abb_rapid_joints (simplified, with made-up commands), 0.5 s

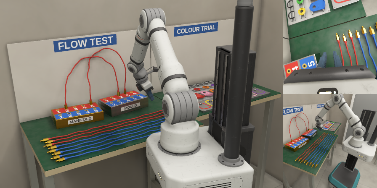R joints 86 42 99 -42 39 -60, 9 -593 882, -41 -16 -90, -14 98 -11, 21. Torso joints 501. Base. Camera 451 1033 1532, -22 -91 -35, -97 24 -2
MoveAbsJ [85.9,41.7,98.7,-41.7,39.2,-59.7], v10, fine, tool0;
g_MoveTo 21.4;
Set_torso [500.6];
Set_base [0.0,0.0,0.0];

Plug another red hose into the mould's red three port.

MoveAbsJ [83.9,43.8,106.1,-66.9,45.6,-44.1], v300, fine, tool0;
Set_base [0.2,0.0,0.0];
